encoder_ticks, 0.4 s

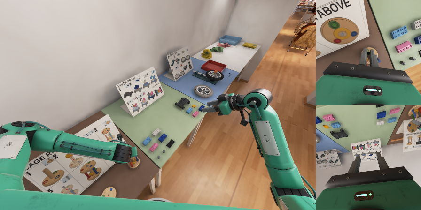R joints 24 34 -7 121 -116 88 -14, 568 -220 1167, 45 57 -69, -78 63 1, 50. L joints 60 45 -109 123 26 -78 -67, 416 198 886, 35 10 -93, 30 -95 1, 9. Torso joints 809. Base. Camera 136 5 1602, 70 4 -71, 6 -100 0
2319,2430,1963,3426,726,3054,1883,50,2725,2566,805,3453,2341,1162,1284,9,809,0,0,2048

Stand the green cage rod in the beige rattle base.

2319,2430,1963,3425,726,3054,1883,50,2720,2563,804,3443,2339,1169,1283,0,809,0,0,2048
